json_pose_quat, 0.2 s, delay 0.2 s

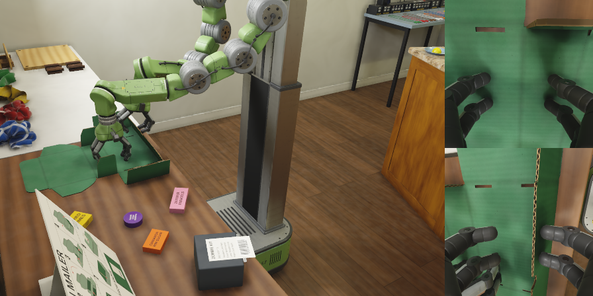R 493 -42 58, 26 0 -97, -97 0 -26, 47, tips 18 -31 130, 18 32 130, -18 32 130, -18 -31 131. L 604 50 16, 0 0 -100, 100 -1 0, 71, tips 18 43 145, 18 -43 145, -18 -43 145, -18 43 145. Base. Camera 912 1332 800, -45 -74 -50, -87 50 3
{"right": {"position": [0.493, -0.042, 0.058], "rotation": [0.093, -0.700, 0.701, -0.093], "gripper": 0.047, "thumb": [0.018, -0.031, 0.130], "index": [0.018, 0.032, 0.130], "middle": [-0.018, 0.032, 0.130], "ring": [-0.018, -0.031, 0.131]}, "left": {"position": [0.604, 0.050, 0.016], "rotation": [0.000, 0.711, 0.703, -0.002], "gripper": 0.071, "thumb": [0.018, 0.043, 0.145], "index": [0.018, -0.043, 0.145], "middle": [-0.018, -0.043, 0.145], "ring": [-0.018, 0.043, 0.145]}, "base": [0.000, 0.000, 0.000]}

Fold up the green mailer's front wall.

{"right": {"position": [0.519, -0.042, 0.044], "rotation": [0.093, -0.699, 0.702, -0.094], "gripper": 0.042, "index": [0.018, 0.027, 0.129], "middle": [-0.018, 0.026, 0.129]}, "left": {"position": [0.601, 0.051, 0.000], "rotation": [-0.004, 0.711, 0.703, -0.001], "gripper": 0.056, "index": [0.018, -0.038, 0.146], "middle": [-0.018, -0.040, 0.147], "ring": [-0.018, 0.048, 0.146]}}
